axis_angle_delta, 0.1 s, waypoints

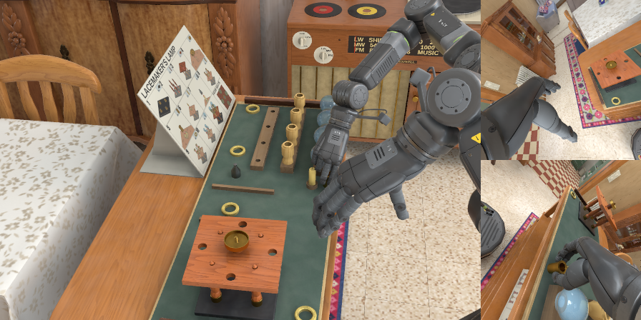R 318 -309 44, 19 -8 -98, 39 92 0, 21, tips 15 28 124, 23 64 125, 6 64 125, -10 40 62, -21 39 56. L 378 244 433, 0 0 -100, -100 0 0, 96, tips 15 12 123, 21 -106 124, 4 -106 125, -13 -107 122, -28 -104 102. Base. Camera 545 818 994, 0 -79 -61, -100 4 -6

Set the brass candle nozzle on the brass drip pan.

right position: 0.0 0.0 0.0; gripper: 0.7; thumb: 0.1 1.1 -0.2; index: -0.1 -0.5 -0.1; middle: 0.0 -0.5 -0.2; ring: 0.0 0.0 -0.3; little: 0.1 0.0 -0.1
left position: 0.0 0.0 0.0; rotation: -0.02 0.99 0.11 0.2
base: 0.0 0.0 0.0
